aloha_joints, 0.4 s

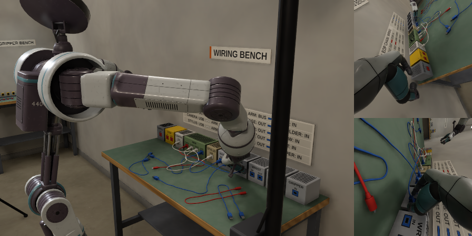R joints 98 49 -132 88 58 12 -32, 768 -265 51, 73 1 -68, 0 100 1, 14, tips 22 34 153, 23 83 155, 9 54 90. L joints 109 64 -124 66 -30 47 71, 760 582 205, 37 10 -92, -28 96 -1, 15, tips 24 -34 133, 26 -83 135, 9 -54 93. Torso joints 557. Base. Camera -370 -1276 739, 58 77 -27, 80 -60 -2
[1.904, 1.115, -2.167, 1.153, -0.530, 0.818, 1.244, 0.12, 0.024, -0.034, 0.133, 0.026, -0.083, 0.135, 0.009, -0.054, 0.093, 1.714, 0.858, -2.302, 1.533, 1.011, 0.207, -0.558, 0.12, 0.022, 0.034, 0.153, 0.023, 0.083, 0.155, 0.009, 0.054, 0.090, 0.557, 0.000, 0.000, 0.000]

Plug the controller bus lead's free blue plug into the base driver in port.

[1.905, 1.116, -2.167, 1.155, -0.531, 0.817, 1.245, 0.12, 0.025, -0.034, 0.133, 0.025, -0.084, 0.135, 0.009, -0.054, 0.093, 1.732, 0.934, -2.267, 1.646, 1.003, 0.147, -0.591, 0.12, 0.022, 0.034, 0.153, 0.023, 0.083, 0.154, 0.009, 0.054, 0.093, 0.557, 0.000, 0.000, 0.000]
